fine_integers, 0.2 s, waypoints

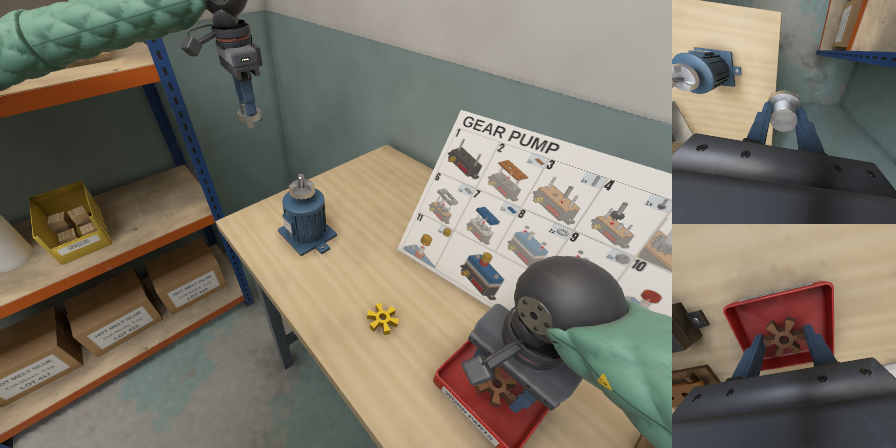R 656 -31 39, 0 0 -100, -13 99 0, 54. L 559 619 236, 0 0 -100, 0 100 0, 33. Camera 378 -70 520, 36 63 -68, 86 -51 -2
65627,-3086,3906,-1981,31341,36,5393,55946,61859,23623,-26,-31413,-10,3266

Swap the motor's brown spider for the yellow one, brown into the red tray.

65636,-3012,2572,-1981,31327,40,4887,55922,61855,23693,-25,-31415,-8,0
